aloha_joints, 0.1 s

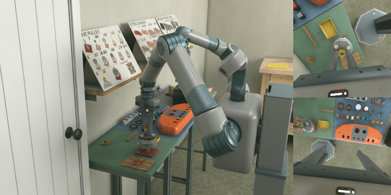R joints 149 63 -113 108 -56 111 -133, 432 -404 1155, 0 0 -100, 0 -100 0, 128. L joints 146 -15 -144 100 -13 45 120, 510 -78 948, 1 0 -100, -95 30 -1, 32. Torso joints 580. Camera -115 1371 1632, 38 -87 -31, -92 -40 0
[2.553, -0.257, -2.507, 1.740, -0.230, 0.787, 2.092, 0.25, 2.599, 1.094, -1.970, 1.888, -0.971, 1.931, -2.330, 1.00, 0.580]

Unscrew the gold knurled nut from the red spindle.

[2.554, -0.257, -2.506, 1.742, -0.230, 0.788, 2.097, 0.00, 2.599, 1.095, -1.970, 1.889, -0.971, 1.931, -2.329, 1.00, 0.580]
